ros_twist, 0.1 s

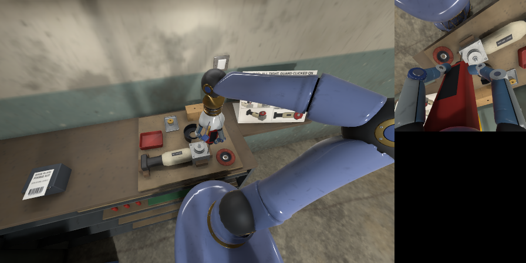R 341 -8 212, 0 -3 -100, 88 48 -1, 38, tips 0 -29 145, 19 13 144, -26 15 146. Base. Head -14 52. Camera 11 132 694, 60 -15 -78, -25 -97 0

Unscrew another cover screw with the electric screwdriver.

twist: {linear: {x: 0.000, y: 0.001, z: 0.009}, angular: {x: 0.00, y: 0.00, z: 0.00}}
gripper: {position: 0.024}
thumb: {thumb_x: 0.000, thumb_y: 0.000, thumb_z: 0.000}
index: {index_x: 0.000, index_y: 0.000, index_z: 0.000}
middle: {middle_x: 0.000, middle_y: 0.000, middle_z: 0.000}
cmd_vel: {linear: {x: 0.000, y: 0.000}, angular: {z: 0.00}}
head: {pan: 0.00, tilt: 0.00}
